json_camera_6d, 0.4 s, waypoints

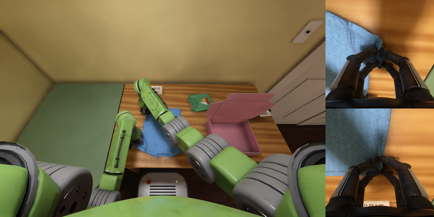R -107 20 865, 0 54 84, -100 0 0, 0, tips 18 -6 146, 18 8 147, -18 7 147, -18 -8 147. L -163 191 754, 0 54 84, -100 1 0, 0, tips 18 5 147, 18 -10 147, -18 -8 147, -18 7 148. Base. Head 0 57. Camera 754, 0 -54 -84
{"right": {"position": [-0.107, 0.020, 0.865], "rotation": [-0.003, 0.843, -0.538, -1.000, -0.002, 0.002], "gripper": 0.000, "thumb": [0.018, -0.006, 0.146], "index": [0.018, 0.008, 0.147], "middle": [-0.018, 0.007, 0.147], "ring": [-0.018, -0.008, 0.147]}, "left": {"position": [-0.163, 0.191, 0.754], "rotation": [0.003, 0.839, -0.545, -1.000, 0.005, 0.002], "gripper": 0.000, "thumb": [0.018, 0.005, 0.147], "index": [0.018, -0.010, 0.147], "middle": [-0.018, -0.008, 0.147], "ring": [-0.018, 0.007, 0.148]}, "base": [0.000, 0.000, 0.000], "head": [0.000, 0.998]}

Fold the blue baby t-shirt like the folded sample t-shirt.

{"right": {"position": [-0.104, 0.016, 0.857], "rotation": [-0.002, 0.841, -0.541, -0.999, -0.023, -0.031], "gripper": 0.000, "thumb": [0.018, 0.022, 0.128], "index": [0.018, -0.034, 0.117], "middle": [-0.018, -0.034, 0.117], "ring": [-0.018, 0.031, 0.119]}, "left": {"position": [-0.157, 0.178, 0.735], "rotation": [-0.005, 0.838, -0.546, -1.000, -0.001, 0.008], "gripper": 0.000, "thumb": [0.018, -0.026, 0.127], "index": [0.018, 0.030, 0.118], "middle": [-0.018, 0.033, 0.118], "ring": [-0.018, -0.035, 0.116]}, "base": [0.000, 0.000, 0.000], "head": [0.002, 0.998]}
